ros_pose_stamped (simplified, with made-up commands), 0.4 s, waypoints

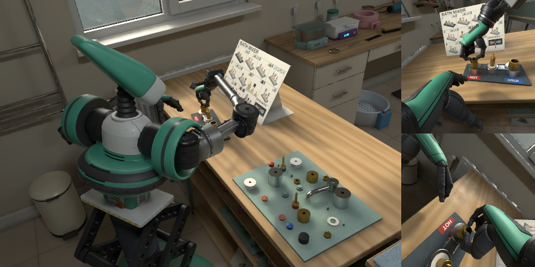R 609 49 78, -2 -1 -100, 48 88 -2, 8, tips 18 30 107, 18 62 108, 6 45 64, -10 42 58, -21 41 52. L 483 149 74, -6 -46 -89, -97 23 -5, 96, tips 15 12 123, 21 -106 124, 4 -106 125, -13 -107 122, -28 -104 102. Base. Camera -574 -740 927, 67 47 -58, 51 -85 -10
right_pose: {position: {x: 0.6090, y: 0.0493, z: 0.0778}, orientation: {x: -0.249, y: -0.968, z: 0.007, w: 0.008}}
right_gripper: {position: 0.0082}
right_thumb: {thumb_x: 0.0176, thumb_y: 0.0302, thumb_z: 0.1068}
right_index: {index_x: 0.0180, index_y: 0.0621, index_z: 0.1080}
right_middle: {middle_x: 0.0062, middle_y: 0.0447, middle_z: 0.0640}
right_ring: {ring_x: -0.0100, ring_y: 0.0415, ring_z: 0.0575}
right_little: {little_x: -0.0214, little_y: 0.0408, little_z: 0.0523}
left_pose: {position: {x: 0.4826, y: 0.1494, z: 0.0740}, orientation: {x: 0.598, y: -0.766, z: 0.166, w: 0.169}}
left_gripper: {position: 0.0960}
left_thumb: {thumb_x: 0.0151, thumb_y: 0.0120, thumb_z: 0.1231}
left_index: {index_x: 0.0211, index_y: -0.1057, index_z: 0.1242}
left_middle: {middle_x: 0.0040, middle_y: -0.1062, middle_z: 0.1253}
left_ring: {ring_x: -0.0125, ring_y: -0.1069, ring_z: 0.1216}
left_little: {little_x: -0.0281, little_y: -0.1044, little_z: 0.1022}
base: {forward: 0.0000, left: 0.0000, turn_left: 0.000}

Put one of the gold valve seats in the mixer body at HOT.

right_pose: {position: {x: 0.6101, y: 0.0492, z: 0.0753}, orientation: {x: -0.249, y: -0.966, z: -0.004, w: 0.073}}
right_gripper: {position: 0.0000}
right_thumb: {thumb_x: 0.0171, thumb_y: 0.0331, thumb_z: 0.1048}
right_index: {index_x: 0.0188, index_y: 0.0572, index_z: 0.1057}
right_middle: {middle_x: 0.0062, middle_y: 0.0448, middle_z: 0.0640}
right_ring: {ring_x: -0.0105, ring_y: 0.0411, ring_z: 0.0580}
right_little: {little_x: -0.0210, little_y: 0.0408, little_z: 0.0523}
left_pose: {position: {x: 0.4824, y: 0.1493, z: 0.0740}, orientation: {x: 0.598, y: -0.766, z: 0.166, w: 0.169}}
base: {forward: 0.0000, left: -0.0001, turn_left: 0.000}
